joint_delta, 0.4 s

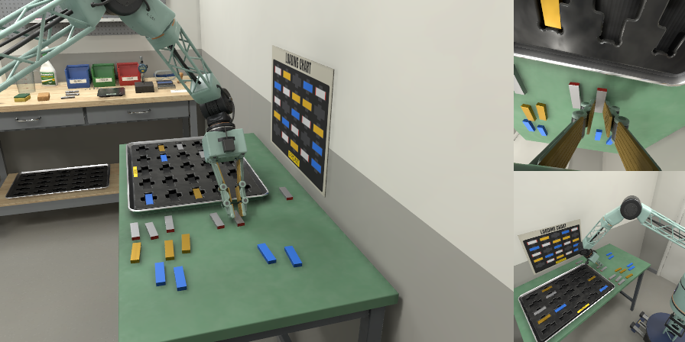R joints -34 59 82 -34 63 -37, 797 320 31, 4 -57 -82, 100 6 0, 21. Torso joints 227. Base. Camera 534 -812 651, 26 88 -39, 96 -28 0

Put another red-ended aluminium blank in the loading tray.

R492487466517543480490 B500500500
